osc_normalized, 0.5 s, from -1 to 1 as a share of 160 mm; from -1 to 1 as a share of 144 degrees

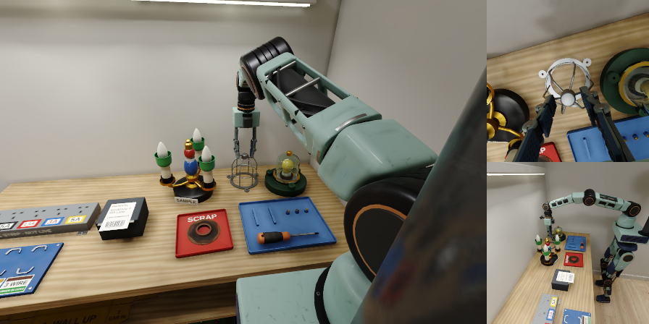R 717 58 140, 1 0 -100, 2 -100 0, 46. Base. Camera -87 187 580, 85 -13 -51, -14 -99 2

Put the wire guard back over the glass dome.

[0.000, 0.000, 0.000, 0.000, 0.000, 0.000, 0.99, 0.000, 0.000, 0.000]
